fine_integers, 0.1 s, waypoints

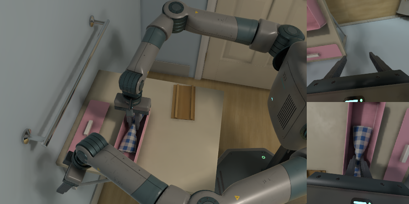R 652 -60 25, 0 0 -100, 97 -24 0, 17. L 873 188 94, 46 -12 -88, 24 97 0, 92. Base. Camera 616 648 1057, -3 -62 -78, -100 3 2
65244,-5964,2458,-24760,-19322,41,1657,87258,18812,9448,3255,26331,-848,9201,0,0,0

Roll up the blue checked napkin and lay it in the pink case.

65348,-6053,2305,-24719,-19419,77,1120,87311,18740,9398,3278,26358,-837,9143,45,44,-6
